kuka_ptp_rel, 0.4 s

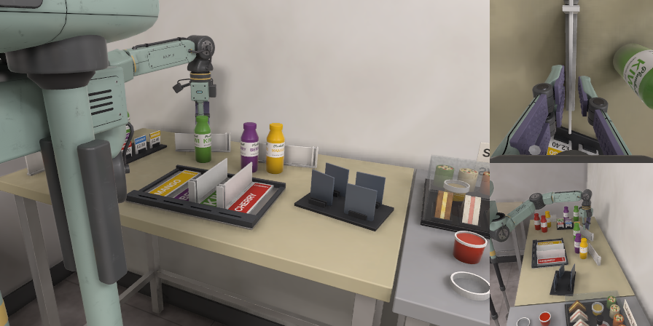R joints -50 107 89 67 -106 -97 46, 823 160 930, 1 0 -100, -90 -43 0, 16. Torso joints 593. Base. Camera -177 -479 1241, 84 41 -34, 44 -90 1

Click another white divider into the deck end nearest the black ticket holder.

PTP_REL {A1 -0.49, A2 -1.30, A3 1.58, A4 1.55, A5 0.49, A6 2.17, A7 -0.37}
GRIP(0.0)
SET_torso({t1 -1.5})
